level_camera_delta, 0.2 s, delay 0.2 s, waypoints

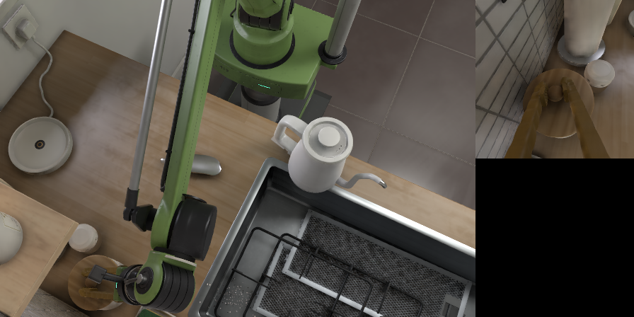R -310 888 66, -73 68 7, 3 -7 100, 19. Camera 1004, -1 94 35, 100 1 0

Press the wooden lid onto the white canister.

R500504501494499504490
